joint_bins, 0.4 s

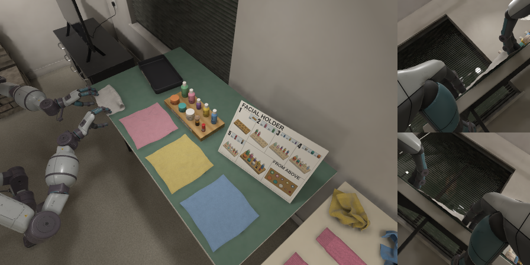R joints 68 45 -59 119 -42 -50 81, 782 -97 -22, 84 8 -54, 52 19 83, 67, tips 21 14 153, 30 103 154, 6 102 155. L joints 75 49 -68 119 -42 -54 87, 785 104 -21, 84 -8 -54, -52 20 -83, 66, tips 21 -15 153, 30 -102 154, 6 -101 155. Torso joints 281. Base. Camera 664 -1179 1054, 36 48 -80, 79 -61 -1

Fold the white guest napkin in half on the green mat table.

128 128 128 127 127 129 128 139 128 128 128 127 127 129 128 128 128 127 128 128 127 127 128 129 139 128 128 128 128 129 128 128 128 128 128 128 128 128
